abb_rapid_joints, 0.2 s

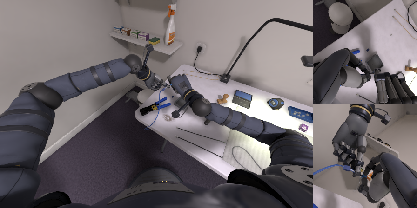R joints 35 53 -55 130 -18 -46 56, 555 -133 942, 79 8 -61, 52 44 73, 0, tips 18 35 106, 19 56 107, 6 44 64, -10 42 57, -22 41 52. L joints 82 22 -83 92 82 -58 114, 542 -105 936, -27 -83 -49, -72 -17 68, 0, tips 16 -40 124, 17 -52 126, 6 -45 63, -10 -43 56, -22 -42 51. Torso joints 614. Base. Head -6 52. Camera 125 -8 1319, 62 -6 -78, -10 -100 0
T_ROB_R: MoveAbsJ [35.2,52.8,-54.6,129.6,-18.2,-46.1,56.4], vmax, fine, tool0;
T_ROB_R: g_MoveTo 0.0;
T_ROB_R: Set_thumb [18.1,35.4,105.8];
T_ROB_R: Set_index [19.4,56.0,107.5];
T_ROB_R: Set_middle [6.4,44.4,64.0];
T_ROB_R: Set_ring [-10.4,42.3,57.1];
T_ROB_R: Set_little [-21.9,41.4,52.2];
T_ROB_L: MoveAbsJ [81.8,21.7,-82.6,91.6,82.4,-57.6,114.3], vmax, fine, tool0;
T_ROB_L: g_MoveTo 0.0;
T_ROB_L: Set_thumb [15.6,-39.7,124.1];
T_ROB_L: Set_index [17.0,-52.1,125.6];
T_ROB_L: Set_middle [6.4,-45.2,63.1];
T_ROB_L: Set_ring [-10.5,-42.8,56.0];
T_ROB_L: Set_little [-22.1,-42.3,50.7];
Set_torso [614.4];
Set_base [0.0,0.0,0.0];
Set_head [-5.6,51.7];

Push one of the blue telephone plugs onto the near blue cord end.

T_ROB_R: MoveAbsJ [35.0,52.4,-54.7,129.6,-18.5,-46.3,56.3], vmax, fine, tool0;
T_ROB_R: g_MoveTo 0.4;
T_ROB_R: Set_thumb [18.1,38.6,104.3];
T_ROB_R: Set_index [19.9,52.4,105.6];
T_ROB_R: Set_middle [6.4,44.5,64.0];
T_ROB_R: Set_ring [-10.6,42.6,57.0];
T_ROB_R: Set_little [-21.5,41.4,52.2];
T_ROB_L: Set_thumb [18.1,-49.2,121.1];
T_ROB_L: Set_index [17.7,-42.3,121.9];
T_ROB_L: Set_middle [6.3,-45.2,63.0];
T_ROB_L: Set_ring [-10.2,-43.0,56.3];
T_ROB_L: Set_little [-21.7,-42.3,50.6];
Set_base [0.1,0.0,0.0];
